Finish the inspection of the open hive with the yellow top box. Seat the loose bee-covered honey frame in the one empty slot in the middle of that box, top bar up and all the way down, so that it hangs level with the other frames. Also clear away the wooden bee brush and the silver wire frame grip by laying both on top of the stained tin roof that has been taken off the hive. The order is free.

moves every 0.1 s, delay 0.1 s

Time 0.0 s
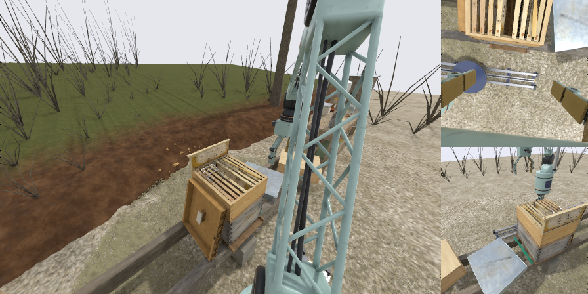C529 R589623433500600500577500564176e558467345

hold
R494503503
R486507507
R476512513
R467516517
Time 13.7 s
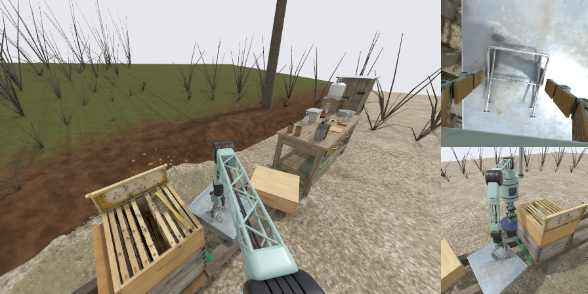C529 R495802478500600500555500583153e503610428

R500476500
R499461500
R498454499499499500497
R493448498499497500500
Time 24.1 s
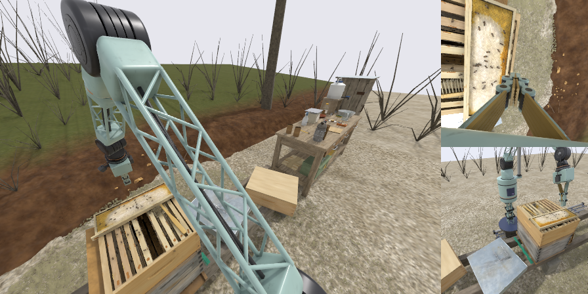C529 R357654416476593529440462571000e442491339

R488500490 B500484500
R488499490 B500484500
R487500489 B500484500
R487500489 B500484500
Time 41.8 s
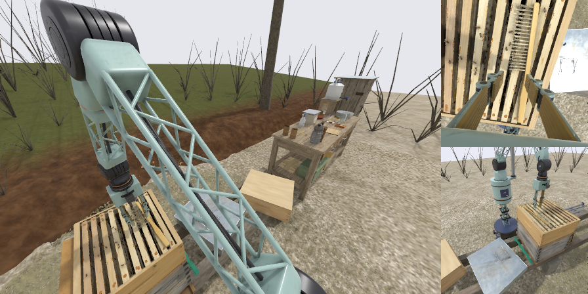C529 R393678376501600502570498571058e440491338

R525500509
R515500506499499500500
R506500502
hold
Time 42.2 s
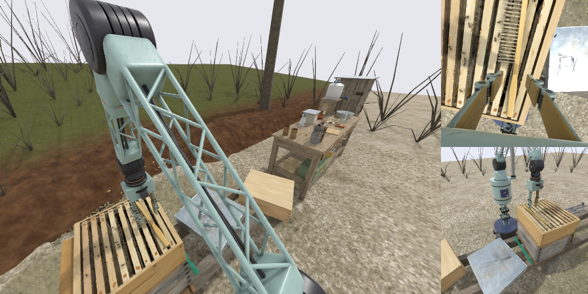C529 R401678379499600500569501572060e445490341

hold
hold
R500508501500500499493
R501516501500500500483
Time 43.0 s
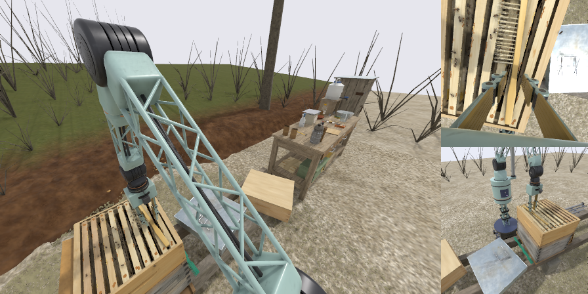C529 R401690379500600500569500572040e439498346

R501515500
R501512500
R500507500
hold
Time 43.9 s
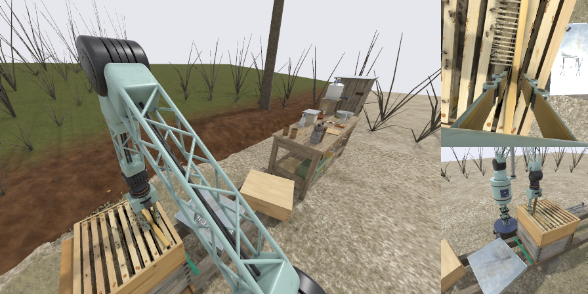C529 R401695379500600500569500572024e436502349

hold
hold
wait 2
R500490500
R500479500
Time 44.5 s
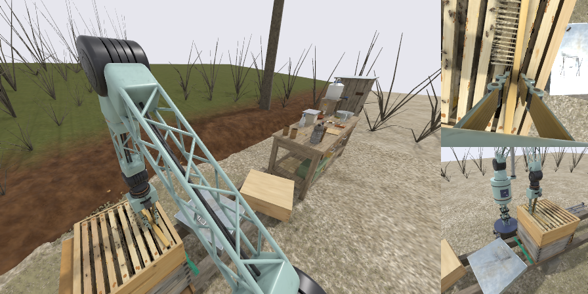C529 R402695379500600500569500572023e437501348

R501468499
R500464500
R500470500
R500480500
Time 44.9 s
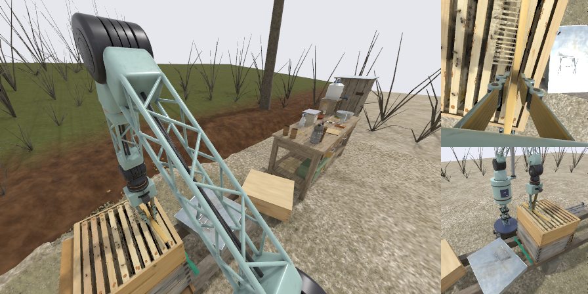C529 R401681379500600501569500572023e444491342

R499491501
hold
hold
hold
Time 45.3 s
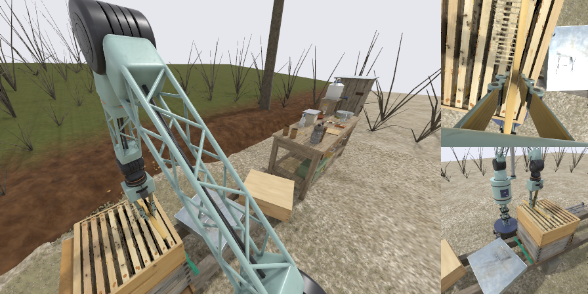C529 R401678379500600500569500572023e445490341

R508500509
R516500519
R525500530499499501500
R530499538
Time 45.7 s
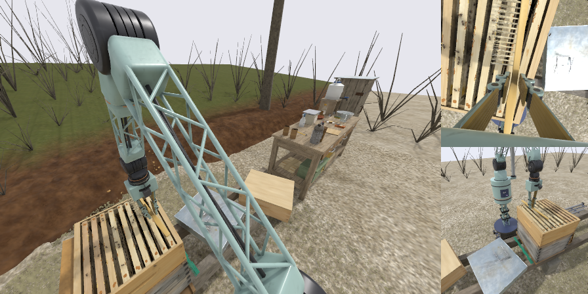C529 R406678384500600500569500573023e449490346

R534500542501499500500
R535500543
R535502542502499499500
R535503543501498499500
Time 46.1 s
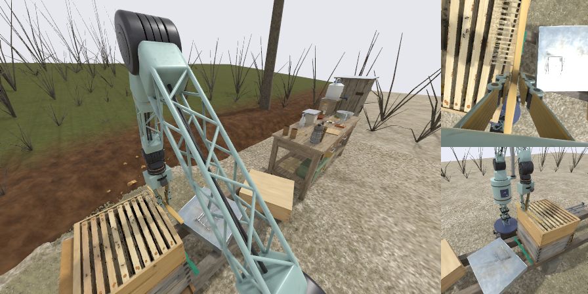C529 R421678403499600499568502574023e460492358

R535506543
R535508542502499499500
R535511542502498499500
R534514541
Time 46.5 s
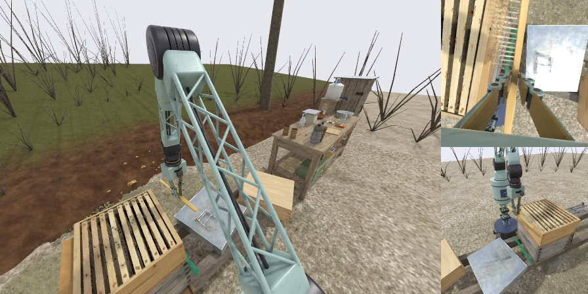C529 R438681423499600498565502576023e470497371

R533518541502499499500
R532521540502499499500
R532524539503498499500
R531527537
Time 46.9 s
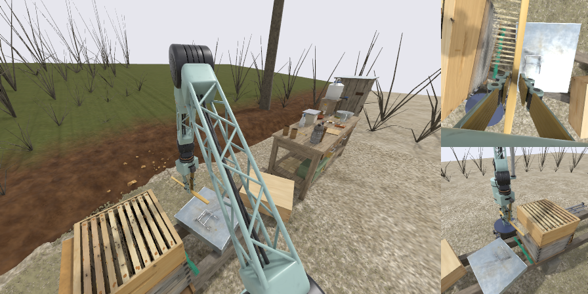C529 R451689439499600498564502577023e479506384

R529530536502499499500
R528533535502499499500
R526536533502498500500
R525538531
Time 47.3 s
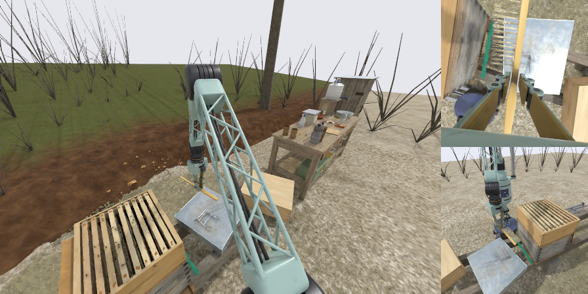C529 R464702454500600498562502578023e486520397

R524540530503499500500
R522543528
R521544526503498499500
R519546525
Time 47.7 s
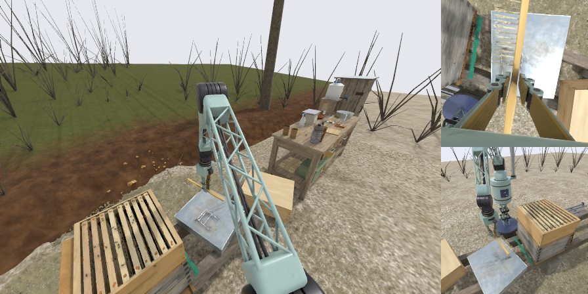C529 R474720467500600498561502579023e492537409

R518547523502499500500
R518548522502499500500
R517549522503498500500
R517549522
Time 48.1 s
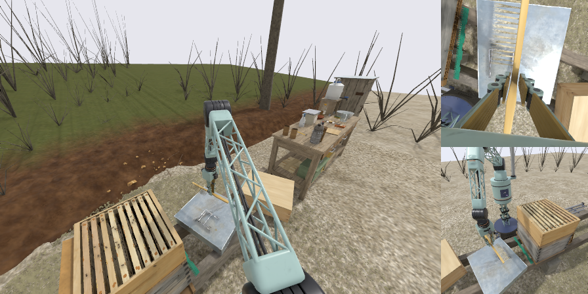C529 R483740477500600498559502581023e497558419

R517549522503499500500
R517549522502499500500
R516549521502499500500
R516549520503499500500
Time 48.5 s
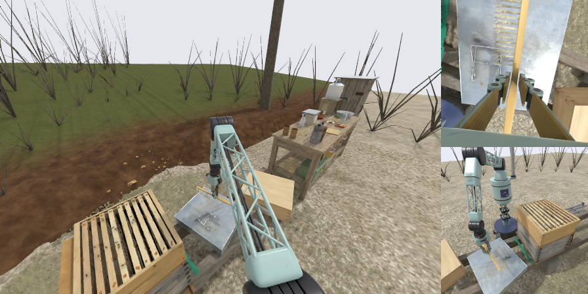C529 R491764488500600497557502582023e502581426

R514550519504499500500
R511552516503499500500
R507553510503499500500
R503551505
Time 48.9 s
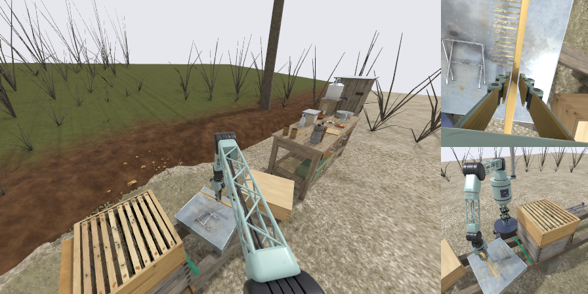C529 R497783494500600497556502583023e507605429

R500542502
R499531500
R499521500
R499515499
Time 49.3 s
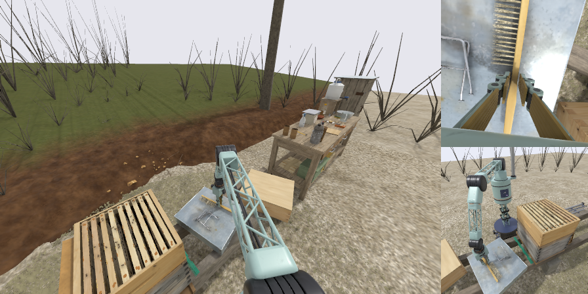C529 R497799495500600500556500583023e507618428

R499508500
R499501500
hold
hold
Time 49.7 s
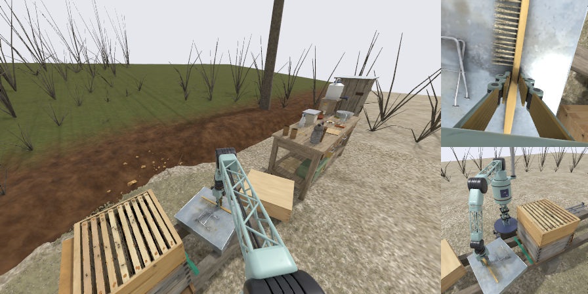C529 R497802495500600501555499583023e507620428

R500500500499500500517
hold
hold
hold
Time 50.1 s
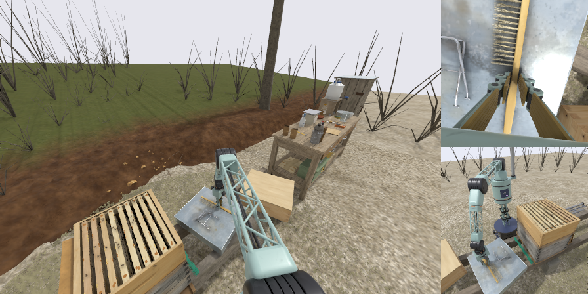C529 R497802495500600500555500583029e507621428

hold
hold
R500499500
R500491500
R500479500500500500510
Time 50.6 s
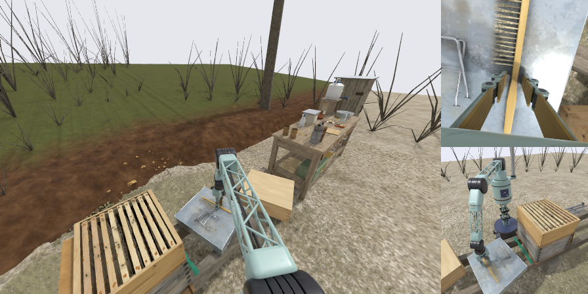C529 R497802495500600500555500583040e507619428

R499465501
R500456500500500500530
R500451500
R500449500499500500529
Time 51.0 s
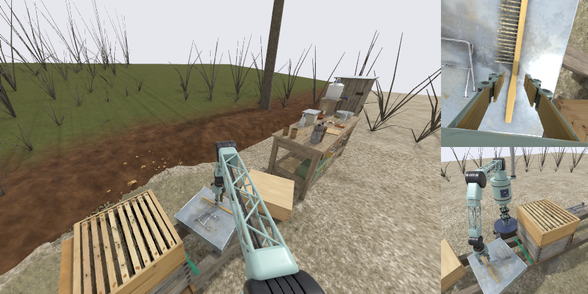C529 R497786495500600502555499583066e507600429

R500452500498500500500
R500457500498500500516
R500468500
R500479500
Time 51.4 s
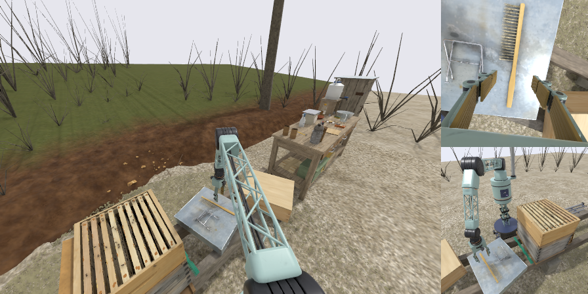C529 R497766495500600502555498583095e507583427

R500490500
hold
hold
hold
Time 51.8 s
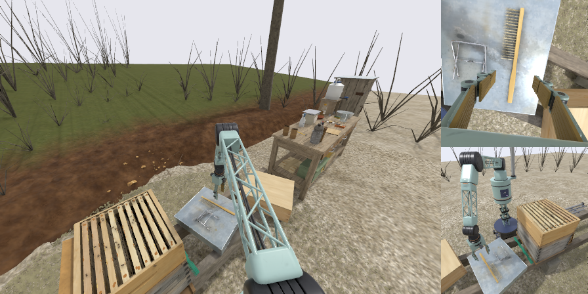C529 R497762495500600501555499583095e507581427

hold
hold
hold
hold
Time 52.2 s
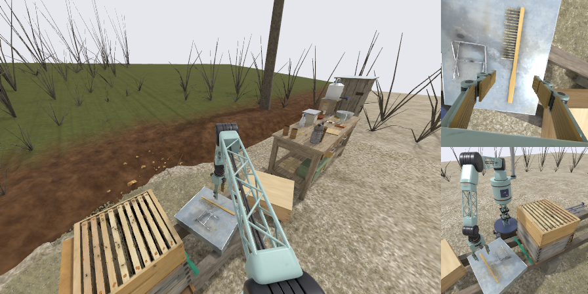C529 R497762495500600500555500583095e507581427

hold
hold
hold
hold
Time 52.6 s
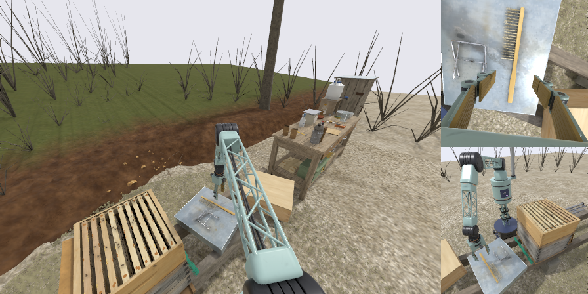C529 R497762495500600500555500583095e507581427

done
